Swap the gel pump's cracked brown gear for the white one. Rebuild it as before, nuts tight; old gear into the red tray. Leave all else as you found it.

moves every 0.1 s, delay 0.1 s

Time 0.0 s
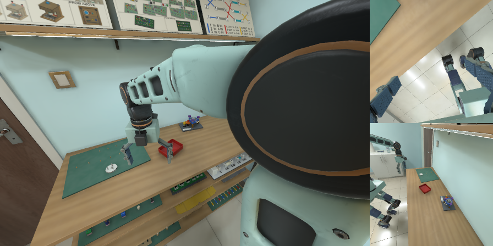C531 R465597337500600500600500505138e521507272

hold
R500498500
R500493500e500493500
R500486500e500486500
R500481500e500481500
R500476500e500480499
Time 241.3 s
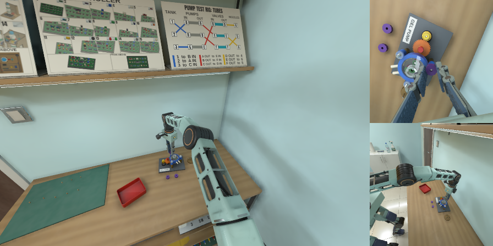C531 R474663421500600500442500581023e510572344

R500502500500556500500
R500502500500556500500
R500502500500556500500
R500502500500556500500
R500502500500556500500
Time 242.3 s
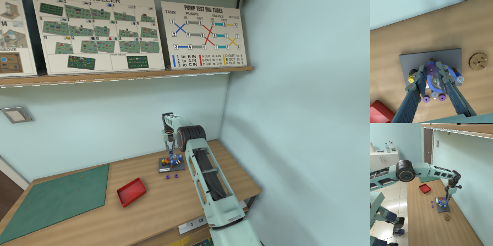C531 R474663421500600500599500511023e503570341

R500502499499556500500
R500502499500555500500
R500502499500556500500
R500502499500556500500
R500502499500556500500
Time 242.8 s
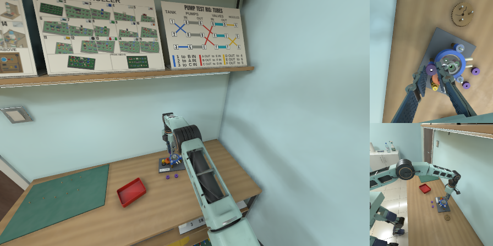C531 R474663421500600500559500419023e500570340

R500502499500556500500
R500502499500556500500
R500502499500554500500
R500502499499552500500
R500502500499546500500
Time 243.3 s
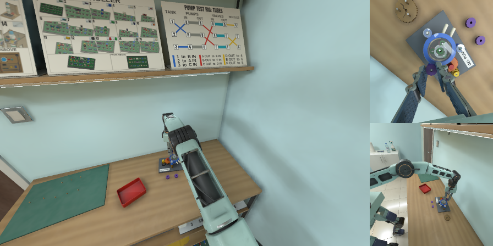C531 R474663421500600500461500408023e496571339

R500502500500536500500
R499502500500524500510
R499502500500513500508
hold
hold
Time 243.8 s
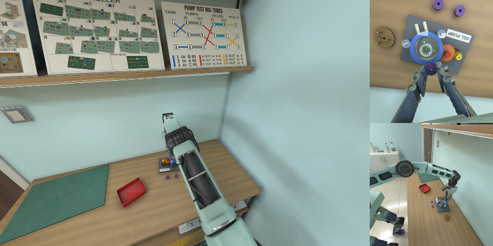C531 R474663421500600500422500437023e494572338

hold
R500500499
R500499499500496500500
R500499500500478500500
R500500500500460500500
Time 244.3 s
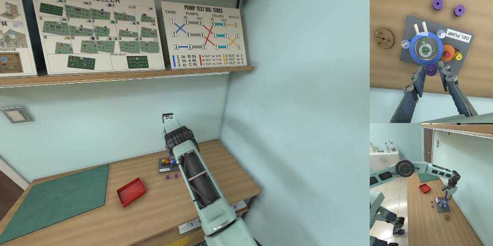C531 R474663421500600500426500432031e495571338

R500500500500451500500
R500499500500450500500
R501499501500449500500
R500500501500448500500
R500500500500449500500
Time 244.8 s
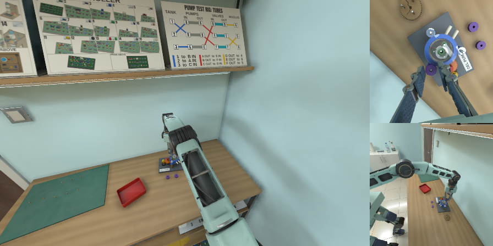C531 R474663421500600500508500400031e498571339

R500500500500449500500
R500499500500450500500
R500500500500449500500
R500500500500449500500
R500500500500450500500
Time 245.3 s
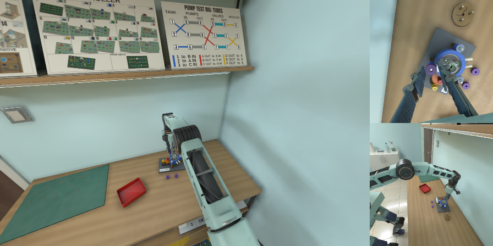C531 R474663421500600500587500450031e501570340

R500500500500450500500
R500500500500449500500
R500500500500449500500
R501500500500449500500
R500500500500449500500
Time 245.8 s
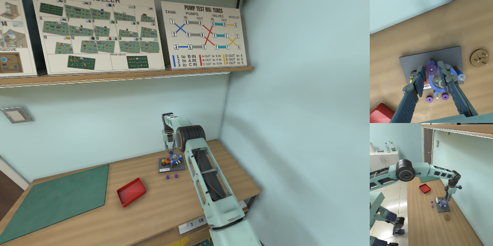C531 R474663421500600500591500541031e505570342

R500500500500449500500
R500500500500451500500
R500500500500455500500
R500500500500465500500
R500500500500476500500
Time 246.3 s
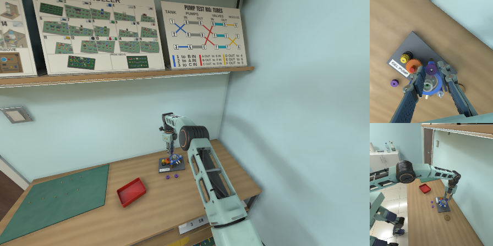C531 R474663421500600500526500597031e508571343

R500500500500487500500
hold
hold
R499500500500501500469
hold
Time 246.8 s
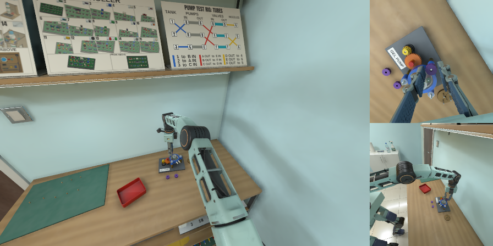C531 R474663421500600500510500600031e508571343

hold
hold
hold
hold
hold
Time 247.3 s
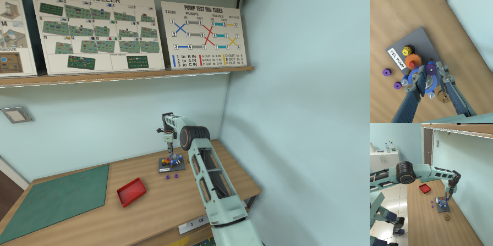C531 R474663421500600500510500599023e508571343

hold
R500500500500503500500
R500501500500520500500
R500501500500539500500e499501501
R500501500500548500500
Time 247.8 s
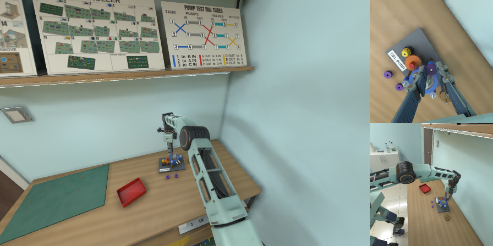C531 R474663421500600500530500595023e507571343

R500501500500550500500
R500502500500549500500
R500502499500550500500
R500502499500549500500
R500502499499549500500
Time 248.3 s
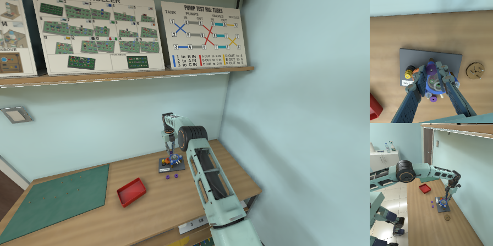C531 R474663421500600500594500533023e505570342

R500502499499549500500
R500502499500549500500
R500502499500550500500
R500502499500550500500
R500502499500550500500
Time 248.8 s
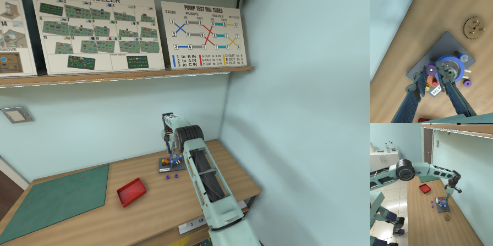C531 R474663421500600500583500444023e501570340

R500502499500549500500
R500502499500549500500
R500502499500549500500
R500502499500546500500
R500502499500542500500
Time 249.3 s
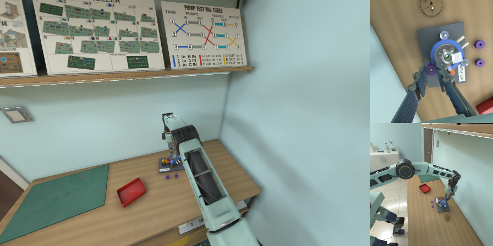C531 R474663421500600500508500400023e498571339

R499502499500535500500
R499502500499528500500
R500502500499523500500
R500502499500518500500
R500502499500513500500
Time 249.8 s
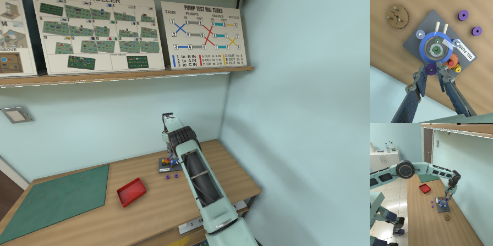C531 R474663421500600500456500410023e496571339

R500502499500509500500
R500501500500506500500
hold
hold
R500501500500502500510
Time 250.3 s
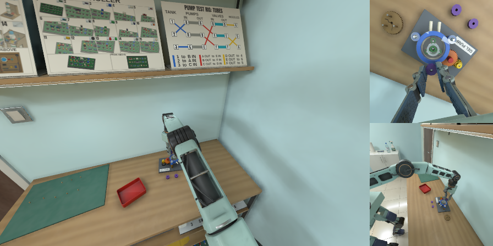C531 R474663421500600500448500415023e496571339

R500501500500502500508
hold
R500500500
R500498500
R500489500
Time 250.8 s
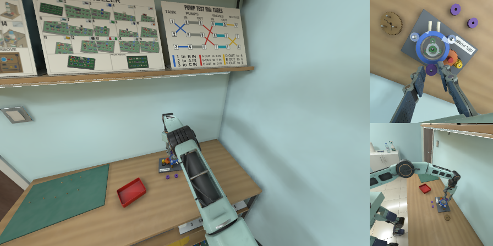C531 R474664421500600500446500416031e496571338

R500479498500496500500
R499477489500480500500
R498482479499462500504
R498491473499453500500
R498500472500450500500
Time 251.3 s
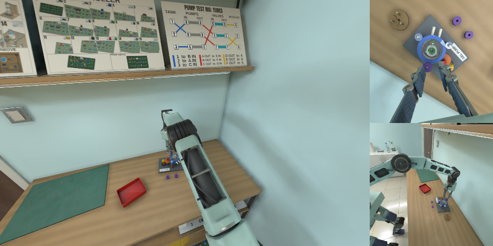C531 R473654415500600500482500402035e497557333

R498504472500448500500
R498503471500447500500
R499503472499448500500e514479492
R498504472499449499500e515483494
R498509472499448500500e513486494
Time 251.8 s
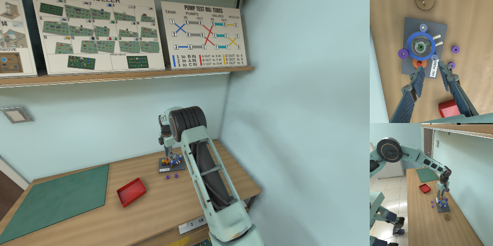C531 R472656400500600500571500430035e503544327

R498514472499449500500e511490496
R498524472500449500500e511496501
R498533475500454500500
R498535481499466500500
R499531489499480500500
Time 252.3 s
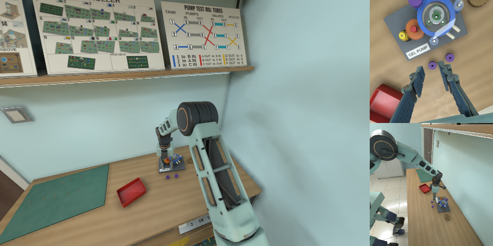C531 R471668385500600501599500513035e507543328

R500524495500491500500
R500515499
R500507500
R500503500
hold
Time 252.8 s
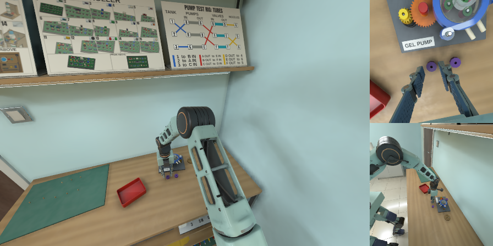C531 R471678383500600500597500525035e506547331

hold
R501506500
R501511500
R500512500
R500508500
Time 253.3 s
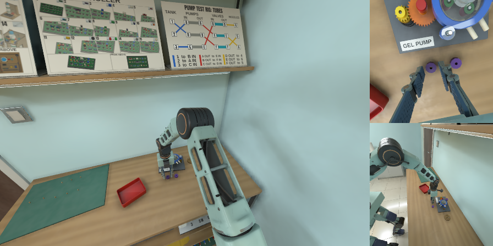C531 R471681383500600500597500525035e506549332

hold
hold
R500500500500500500465
hold
hold
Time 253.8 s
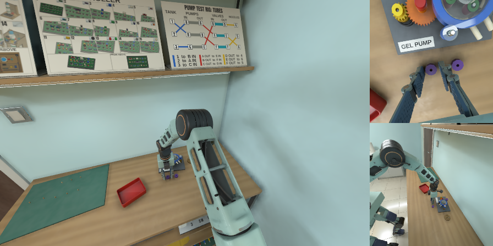C531 R471682383500600500597500525032e505550332

hold
hold
hold
hold
hold
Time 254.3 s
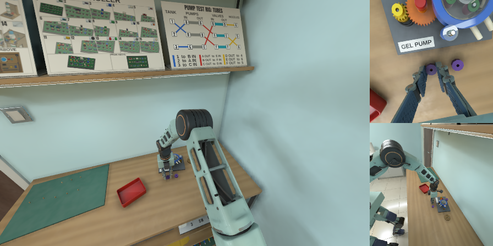C531 R471682383500600500597500525023e505550332

R500489500
R501477501500496500500
R505465507500480500500
R509460514499463500500
R512459518499454500500
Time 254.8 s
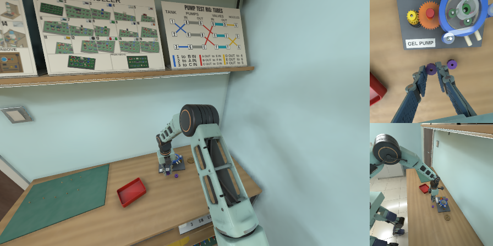C531 R473669386500600501586500551023e512543330

R513462519499449500500
R513472520500448500500
R513482521500447500500
R513491520500447500500
R513495520500447500500
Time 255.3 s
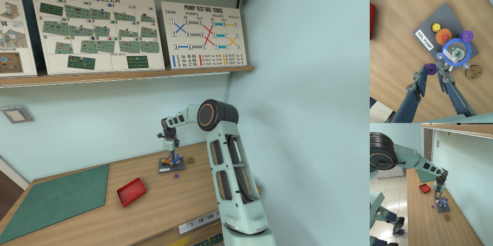C531 R480655397500600500506500600023e525545333

R513496519500447500500
R513496520500447500500
R513496520500448500500
R513496520500447500500
R513497519500448501500
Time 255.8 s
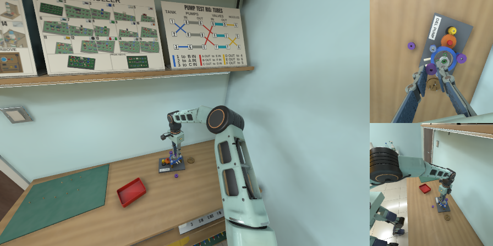C531 R487653408500600499420501560023e533554339

R512499518500450501500
R510507515501458500500e510520509
R508514512501468500500e507519508
R504516507501482500500
R501513502500494500500
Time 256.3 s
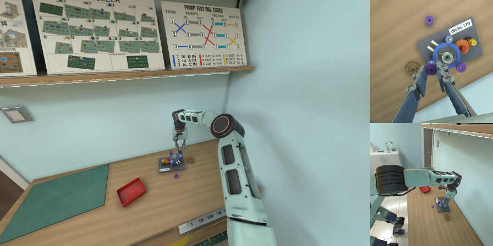C531 R492657415500600500400500498023e537563343

R500508500
hold
R500501500
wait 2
R499501499
R499502498
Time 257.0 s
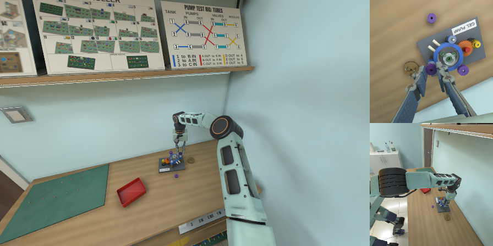C531 R492659415500600500400500497023e536564343

R499504499
R500504500
R500505500
R500504500
hold
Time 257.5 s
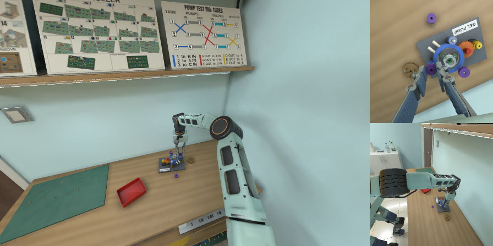C531 R492661414500600500400500497023e536565344

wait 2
R500501500
R500503500
R500504500
R499504500500503500500
R500504500500522500500
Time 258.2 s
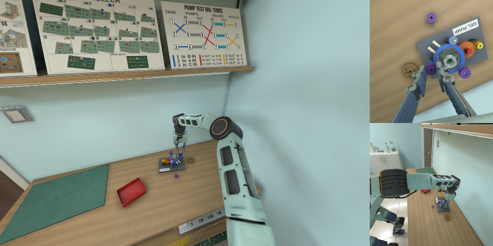C531 R492662415500600500400500497023e536565344

R500504500500542500500
R500504500500553500500
R500504500500554500500
R500504500500555499500
R500504500500555499500e492496498
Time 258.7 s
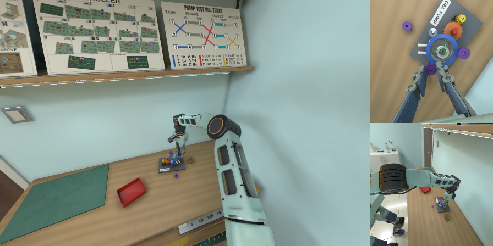C531 R492662415500600500429500571023e532561343

R500504500500554500500
R500503500500554500500
R500503500500555500500
R500503500500554500500
R500503500499554500500
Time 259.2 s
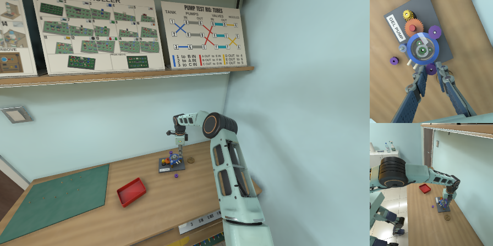C531 R492662414500600500521500598023e527558341

R500503500499555500500
R500503499500555499500
R500503499500555499500
R500503499500555500500
R500503499500554500500
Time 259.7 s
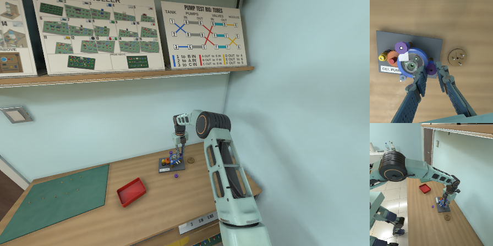C531 R492662414500600500594500534023e520555339

R500503499499554500500e490500499
R500503499499554500500
R500503499499555500500
R500503499500555500500
R500503499500555500500
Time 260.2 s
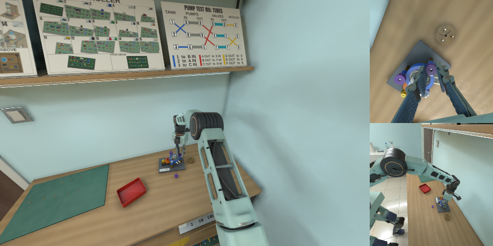C531 R492662414500600500579500439023e514554338

R500503499499554500500
R500503499499555500500
R500503499500554500500
R500503499500555500500
R500503499499555500500
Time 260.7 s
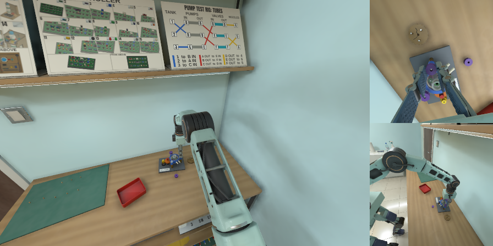C531 R492662414500600500491500400023e507555336

R500503499499552500500
R500503499500547500500
R500502499500537500500
R500502499499525500510e497503500
R500502499499513500508
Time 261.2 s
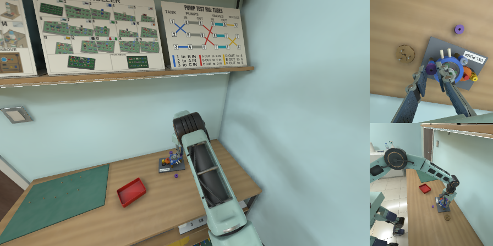C531 R492662414500600501422500438023e502556335

R500502500500505500500
hold
R499500500500496500500
R500499500500477500500
R500499500500456500500
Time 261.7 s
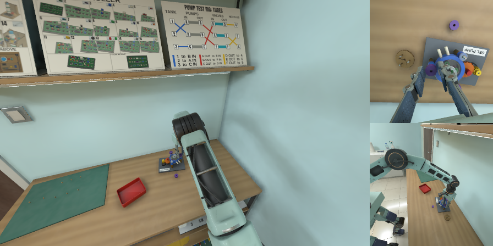C531 R492663414500600500421500439031e503556335

R501500500500446500500
R500500500500445500500
R500499500500445500500
R500499500500444500500
R501499500500444500500
